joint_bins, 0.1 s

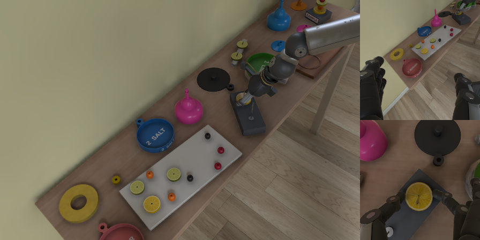R joints 79 62 -104 97 -41 -23 -157, 619 -368 915, 49 1 -87, 5 -100 2, 50, tips 0 -37 145, 23 93 137, 0 31 147, -23 93 137. L joints -46 49 59 137 -60 11 133, 409 344 1122, 66 -54 -52, -74 -59 -32, 126, tips 0 76 145, 23 -74 147, 0 -74 147, -23 -74 147. Torso joints 828. Base. Camera 240 362 1816, 44 -44 -78, -78 -62 -9

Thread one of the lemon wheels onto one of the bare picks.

128 128 128 128 128 128 128 110 128 126 128 128 128 128 128 130 128 128 128 128 128 128 128 128 128 128 128 255 128 128 128 128 128 128 128 128 128 128 128 128 128 128 128 128
